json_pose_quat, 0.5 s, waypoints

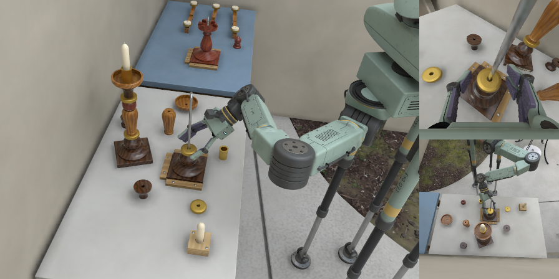R 700 -145 112, 76 9 -64, 25 -96 16, 70. Camera 893 771 978, -20 -72 -66, -98 21 7
{"arm": {"position": [0.700, -0.145, 0.112], "rotation": [0.021, 0.894, 0.148, 0.423], "gripper": 0.070}}

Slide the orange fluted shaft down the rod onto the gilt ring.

{"arm": {"position": [0.667, -0.182, 0.128], "rotation": [0.033, 0.901, 0.094, 0.423]}}
